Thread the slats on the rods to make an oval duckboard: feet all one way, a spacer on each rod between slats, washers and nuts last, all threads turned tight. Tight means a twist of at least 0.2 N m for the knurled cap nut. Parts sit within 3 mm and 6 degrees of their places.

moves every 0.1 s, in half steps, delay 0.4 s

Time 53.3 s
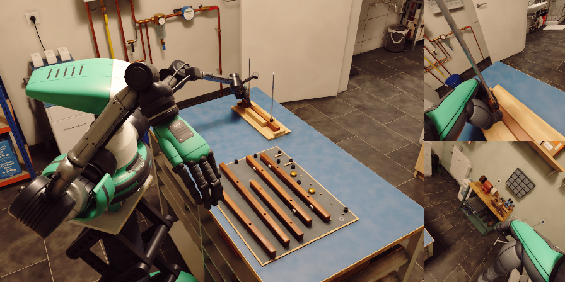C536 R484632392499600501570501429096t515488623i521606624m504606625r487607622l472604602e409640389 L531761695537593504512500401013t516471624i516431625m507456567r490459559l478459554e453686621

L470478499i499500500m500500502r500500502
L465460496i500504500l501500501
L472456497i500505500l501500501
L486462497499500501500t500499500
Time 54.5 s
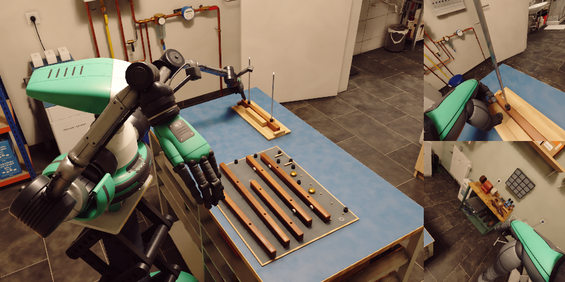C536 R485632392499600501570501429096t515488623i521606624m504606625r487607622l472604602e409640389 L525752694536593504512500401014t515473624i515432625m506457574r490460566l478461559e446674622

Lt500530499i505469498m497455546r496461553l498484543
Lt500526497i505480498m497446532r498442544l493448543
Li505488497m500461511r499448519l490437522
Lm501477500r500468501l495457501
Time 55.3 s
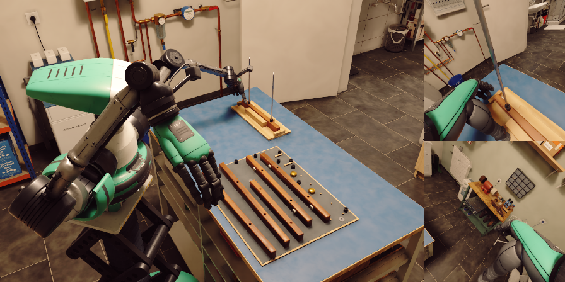C536 R484632392499600501570501429096t515488623i521606624m504606625r487607622l472604602e409640389 L525752694537593504512500401096t515511623i521395624m503399626r487401623l471404606e446674622

L480466472500510500500t500485501i500512500m500512500r500511500l500502501
L474454458499516501500t500487500i500512500m500512500r500512500l500501500
L481454445499522501500t500488500i500512500m500512500r500513500l501509500
L490460439500530503500t500488500i500512500m500512500r500512500l500512500
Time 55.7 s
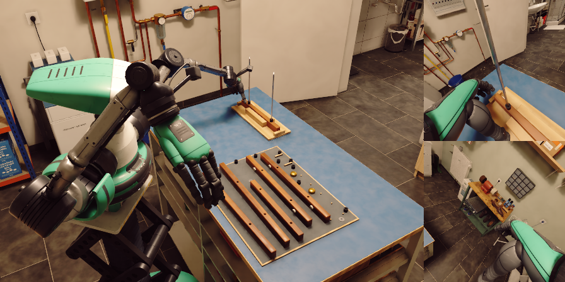C536 R485632392499600501570501429096t515488623i521606624m504606625r487607622l472604602e409640389 L523750693537593504510500401085t515505624i521406625m504404625r487404621l472415609e444671622

L502466435500536503500t500489500i500510500m500512500r500511500l500504500
L511470435499538504500t500490500i500505500m500505500r500505500l500504500
L515474433499540504500t500497500i500503500m500504500r500504500
L516474432500542503500t500497500m500502500r500502500
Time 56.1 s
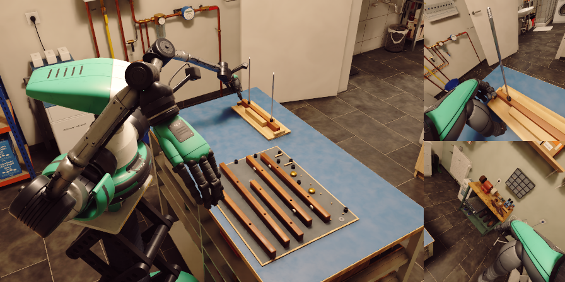C536 R484632392499600501570501429096t515488623i521606624m504606625r487607622l472604602e409640389 L520741683536593499495501400054t515489624i521421625m504419625r487419621l473421609e436658620

L515472433499542501500i500502500m500501500
L515472433500540503500t500499500i500501500m500501500
L515472433501540501500t500497500i500502500m500501500
L515472431501540501500t500499500i500499500
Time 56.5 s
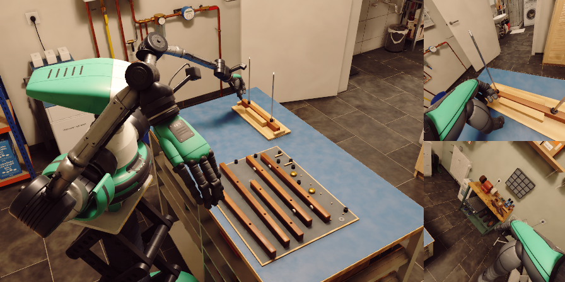C536 R484632392499600501570501429096t515488623i521606624m504606625r487607622l472604602e409640389 L522736669531594490468501405039t515481625i521427625m504427625r487426622l472425609e430653618

L515472433501540501500i500499500
L515472433501540501500i500499500
L515472433501540501500
L515472433503540503500
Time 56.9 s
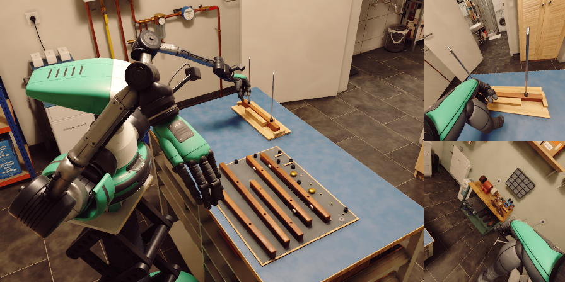C536 R484632392499600501570501429096t515488623i521606624m504606625r487607622l472604602e409640389 L525730655526595483442501418035t515479625i521429625m504428625r487427622l472425609e425652617

L516474432503540503500
L516474432501542501500
L515472433501540501500
L515472433501540501500
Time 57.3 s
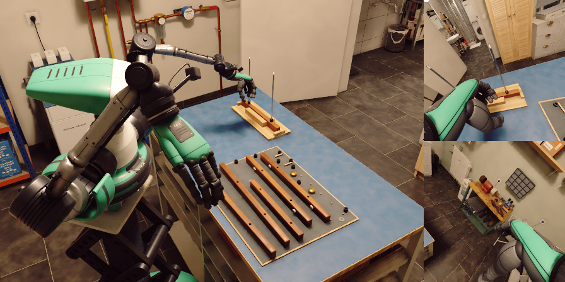C536 R484632392499600501570501429096t515488623i521606624m504606625r487607622l472604602e409640389 L528725641518596478422501438036t515479624i521427625m504428625r487427622l472425609e421655619

L515474433504540501500
L515472433503540500500
L514472432503540500500
L514472432503540500500
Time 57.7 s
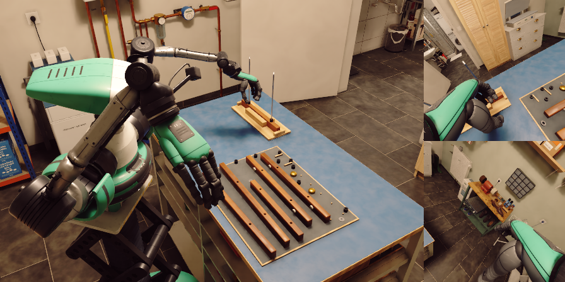C536 R484632392499600501570501429096t515488623i521606624m504606625r487607622l472604602e409640389 L531720626510596475407500463036t515479624i521427625m504428625r487427622l472425609e421660620

L515474433503540500500
L515474433503540500500
L516474432503540500500
L515472431503540500500
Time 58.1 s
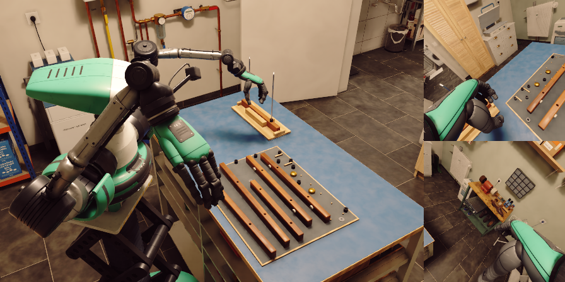C536 R484632392499600501570501429096t515488623i521606624m504606625r487607622l472604602e409640389 L534714612503597476400500491036t515479624i521427625m504428625r487427622l472425609e424664622

L514472432503538500500
L514472432504538499500
L514474432504540499500
L515474433501538499500
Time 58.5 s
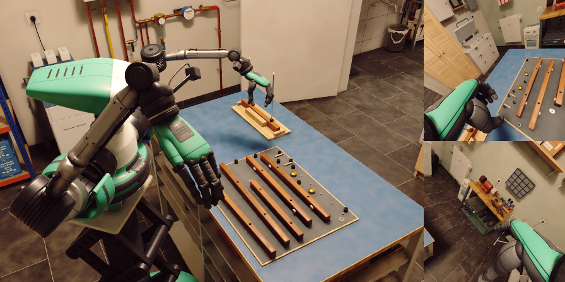C536 R484632392499600501570501429096t515488623i521606624m504606625r487607622l472604602e409640389 L537709598496598479402500520036t515479624i521427625m504428625r487427622l472425609e433669623

L511482455501526499500
L504492482
L500498497500502500500
hold
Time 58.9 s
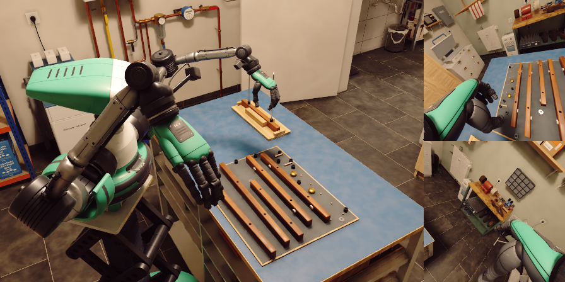C536 R484632392499600501570501429096t515488623i521606624m504606625r487607622l472604602e409640389 L540703584491598483411500546036t515479624i521427625m504428625r487427622l472425609e444675623

hold
hold
L500500500
hold
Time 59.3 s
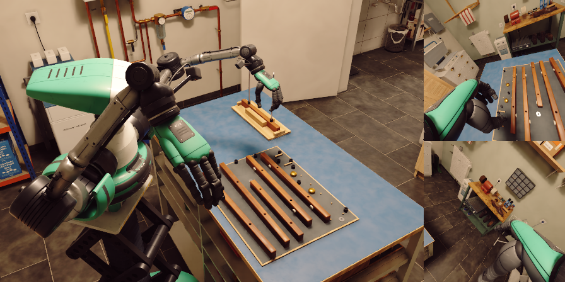C536 R484632392499600501570501429096t515488623i521606624m504606625r487607622l472604602e409640389 L540702582490598484414500551036t515479624i521427625m504428625r487427622l473425609e447677622

L499500499
hold
hold
L500500500
hold
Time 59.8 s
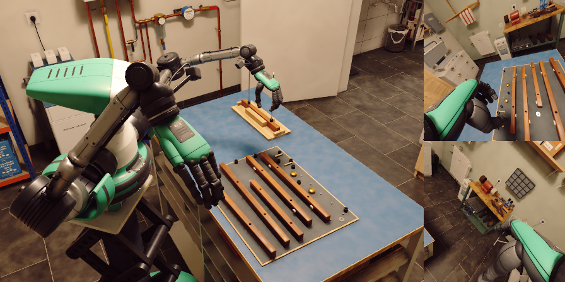C536 R484632392499600501570501429096t515488623i521606624m504606625r487607622l472604602e409640389 L540702582490598484414500551036t515479624i521427625m504428625r487427622l473425609e447677622

L503496491500506500500
L508486466501522499500
L512476442503534497500
L515472431503540497500
L516472429503540497500
L515472431503540497500
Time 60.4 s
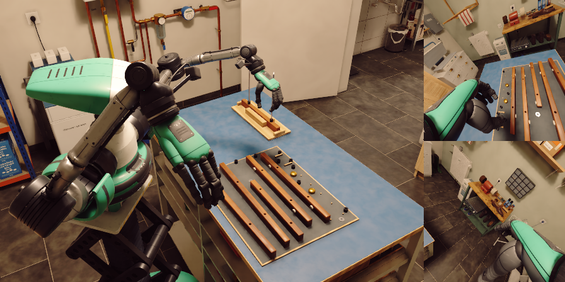C536 R484632392499600501570501429096t515488623i521606624m504606625r487607622l472604602e409640389 L541702579490598485417500556036t515479624i521427625m504428625r487427622l472425609e450679621

L514470432503540497500
L512472431503540497500
L512476433503540497500
L512482436503538497500
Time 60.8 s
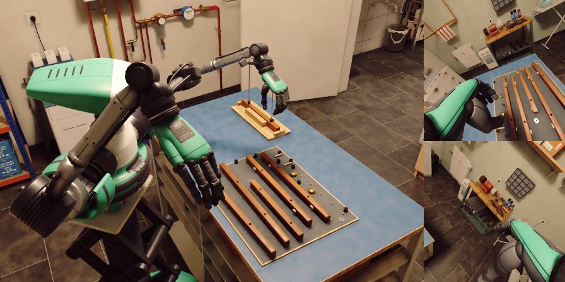C536 R485632392499600501570501429096t515488623i521606624m504606625r487607622l472604602e409640389 L544696565488599490436500577036t515479624i521427625m504428625r487427622l472425609e467687614

L511492443501538496500
L508508455501540496500
L505526469501540496500
L503542480501540496500
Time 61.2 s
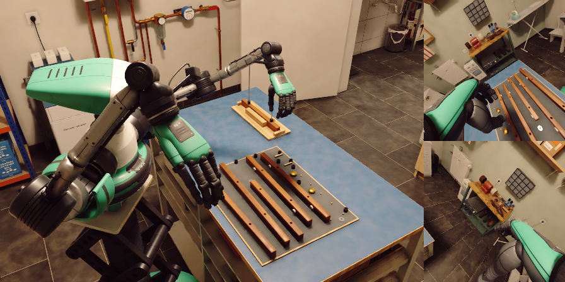C536 R484632392499600501570501429096t515488623i521606624m504606625r487607622l472604602e409640389 L546692551487599495461500592036t515479624i521427625m504428625r487427622l472425609e481689601

L501554487500540497500
L500564494500540497500
L500572497500538497500e503518491
L500574500500538497500
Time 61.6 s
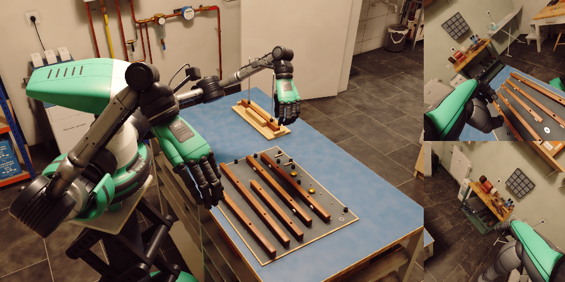C536 R484632392499600501570501429096t515488623i521606624m504606625r487607622l472604602e409640389 L548696544489599499489500599036t515479624i521427625m504428625r487427622l472425609e488691593

L500572500500540497500
L500574500500540497500
L500572500500540497500
L500574500500540497500
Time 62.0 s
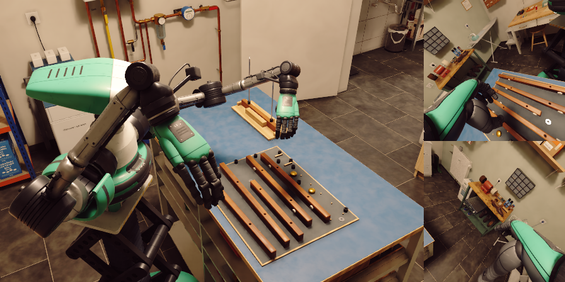C536 R484632392499600501570501429096t515488623i521606624m504606625r487607622l472604602e409640389 L548710543492600501517500599036t515479624i521427625m504428625r487427622l472425609e489695591

L499572499499540496500
L499572499499540496500
L500572500500540497500
L500574500499540499500e508508477
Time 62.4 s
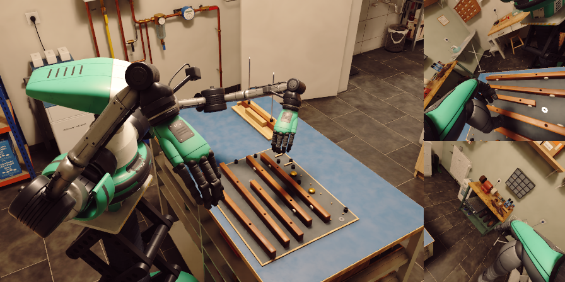C536 R484632392499600501570501429096t515488623i521606624m504606625r487607622l472604602e409640389 L548726543494600503545500590036t515479624i521427625m504428625r487427622l472425609e490699587

L500574500497540497500e508502480
L500572500497540497500e510506476
L500570500499538499500
L500568500499538499500
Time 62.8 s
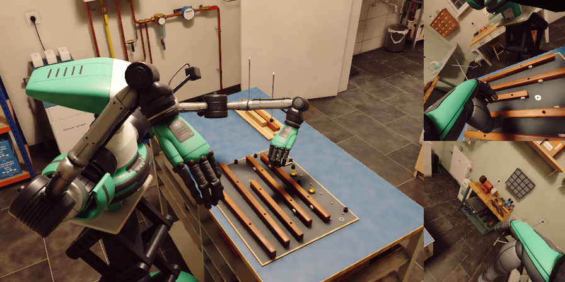C536 R484632392499600501570501429096t515488623i521606624m504606625r487607622l472604602e409640389 L548741543497600502568500573036t515479624i521427625m504428625r487427622l472425609e492703582

L500558500497534497500
L500542500499524499500
L500526500500514497500
L500510500
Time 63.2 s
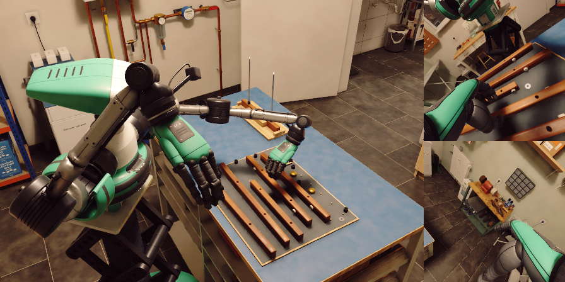C536 R484632392499600501570501429096t515488623i521606624m504606625r487607622l472604602e409640389 L548756543499600501586501552036t515479624i521427625m504428625r487427622l472425609e494705575

L499504501500502500500
hold
hold
hold
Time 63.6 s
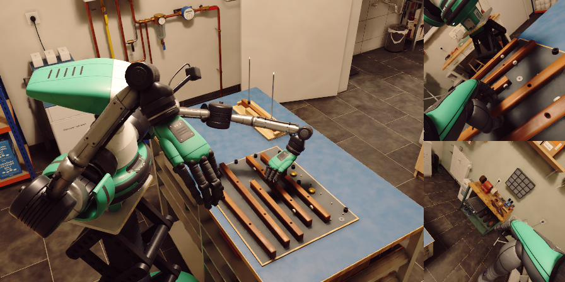C536 R484632392499600501570501429096t515488623i521606624m504606625r487607622l472604602e409640389 L548763543500600500591500541036t515479624i521427625m504428625r487427622l472425609e494706572

L497504497500494500500
L496510496500488500500
L496522496501488499500
L497532497500492500500
L499532499
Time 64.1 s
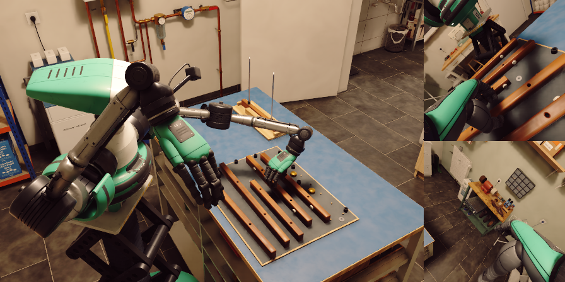C536 R484632392499600501570501429096t515488623i521606624m504606625r487607622l472604602e409640389 L548763543500600500591500541036t515479624i521427625m504428625r487427622l472425609e494707572

L499524499
L500514500
hold
hold
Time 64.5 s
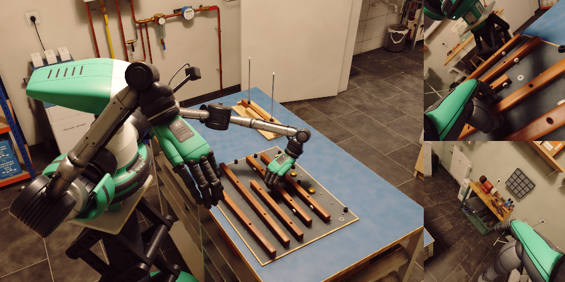C536 R484632392499600501570501429096t515488623i521606624m504606625r487607622l472604602e409640389 L547768542500600500588500547036t515479624i521427625m504428625r487427622l472425609e494709572

Lt500497500i500503500m500502500r500503500l500502500
Lt500495500i500505500m500505500r500505500l500504500
Lt500495500i500505500r500505500l500504500
Lt500495500i500505500m500505500r500505500l500505500
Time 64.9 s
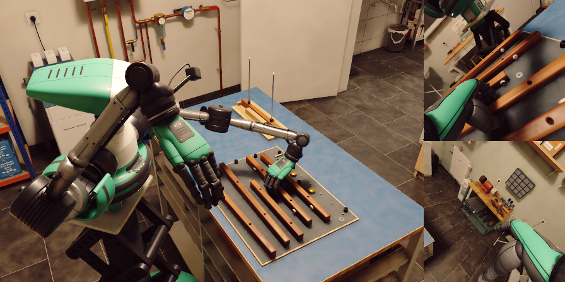C536 R484632392499600501570501429096t515488623i521606624m504606625r487607622l472604602e409640389 L547771542500600500588500547036t515479624i521427625m504428625r487427622l472425609e494710571

Lt500495500i500505500m500505500r500505500l500505500
Lt500495500i500505500m500505500r500505500l500505500
Lt500495500i500505500m500505500r500505500l500505500
Lt500499500i500501500m500501500r500505500l500506500
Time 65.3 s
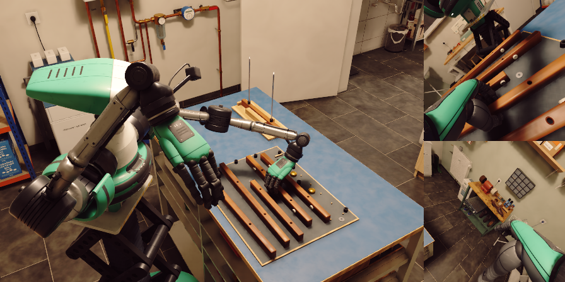C536 R484632392499600501570501429096t515488623i521606624m504606625r487607622l472604602e409640389 L547771542500600500588500547025t515473625i521433625m504433625r487433622l472430609e494710572

Lt500493498i500503499m500501499r500501500l500505500
L500500500t501486495i500506497m500503498r500502499
Lt502481494i500508497m500504498r500503499
Ll501502499
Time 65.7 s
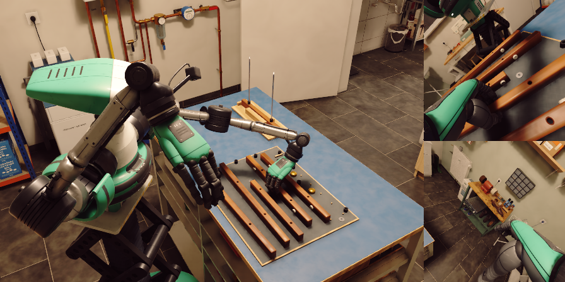C536 R484632392499600501570501429096t515488623i521606624m504606625r487607622l472604602e409640389 L547771542500600500588500547019t515471625i521437626m504437626r487437622l472436609e494710572

Li499508498m500504499
Lr501503499
Ll500501500
L500496500
L500484500
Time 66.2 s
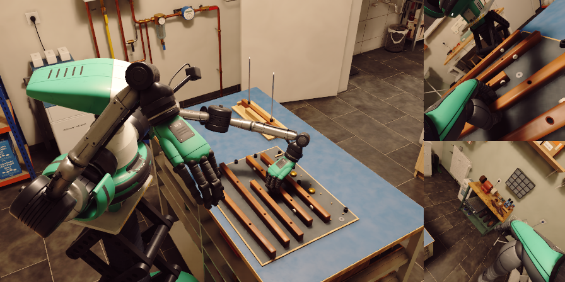C536 R484632392499600501570501429096t515488623i521606624m504606625r487607622l472604602e409640389 L547771542500600500588500547017t515470624i521438625m504437625r487438622l472439609e494710572

L500468500
L499444501
L499430501t499484495i500510497
L497438500
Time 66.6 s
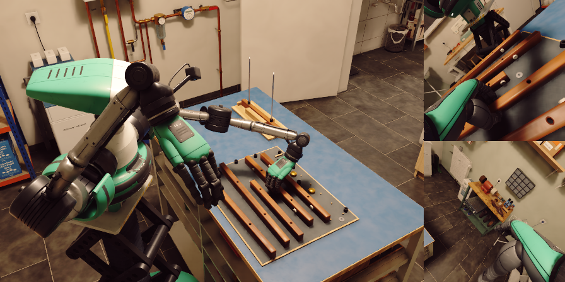C536 R484632392499600501570501429096t515488623i521606624m504606625r487607622l472604602e409640389 L547771542500600500588500547017t516470624i521437625m504437625r488438622l472439609e493710572

L497458500
L500480500500500500500
L500492500
hold
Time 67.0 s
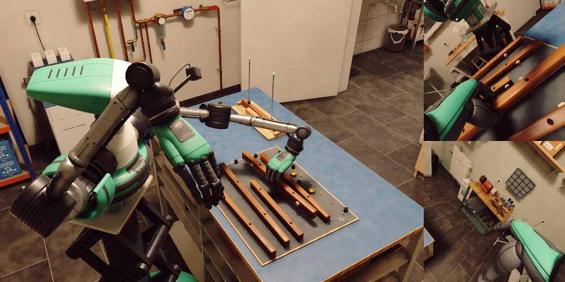C536 R484632392499600501570501429096t515488623i521606624m504606625r487607622l472604602e409640389 L547759542500600500588500547017t516469624i521437625m504437625r488439622l472440609e494706575

hold
hold
B497503500
B491509500
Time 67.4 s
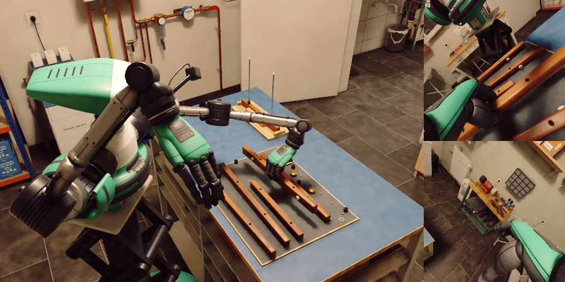C536 R485632392499600501570501429096t515488623i521606624m504606625r487607622l472604602e409640389 L547756542500600500588500547017t516469624i521437625m504437625r488439622l472440609e494706576

B483517500
B477523500
Lt498484495m500505498 B472528500
B468532500
B465535500
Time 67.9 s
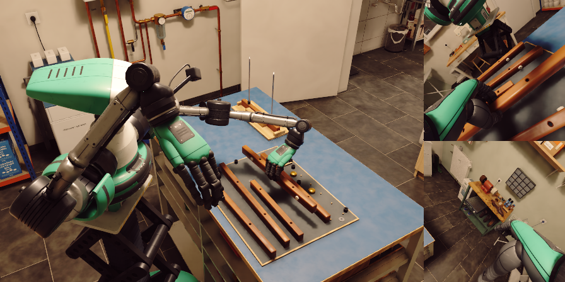C536 R484632393499600502570502429096t515488623i521606624m504606625r487607622l472604602e406640393 L546756544500600501588500547017t516469624i521437625m504437625r488439622l472440609e491706580

B464536500
L500498500 B464536500
B465535499
B468532499
